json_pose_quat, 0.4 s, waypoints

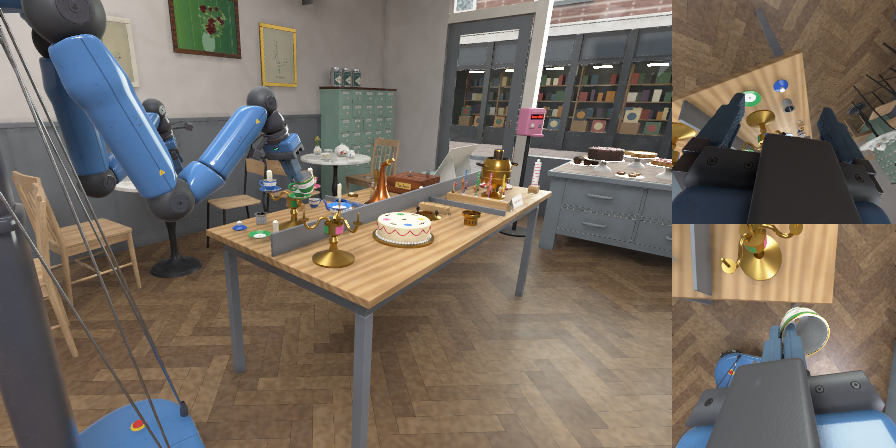R 553 -132 349, 45 8 -89, 40 -91 12, 7. L 383 440 314, 34 25 -91, 20 92 33, 94. Base. Camera 33 -1045 555, 56 77 -31, 81 -58 1
{"right": {"position": [0.553, -0.132, 0.349], "rotation": [0.011, 0.949, 0.212, 0.233], "gripper": 0.007}, "left": {"position": [0.383, 0.440, 0.314], "rotation": [0.157, 0.125, 0.968, 0.148], "gripper": 0.094}, "base": [0.000, 0.000, 0.000]}

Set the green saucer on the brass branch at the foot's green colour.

{"right": {"position": [0.554, -0.132, 0.348]}, "left": {"position": [0.383, 0.440, 0.313], "rotation": [0.157, 0.126, 0.968, 0.147]}, "base": [0.028, 0.106, -0.205]}
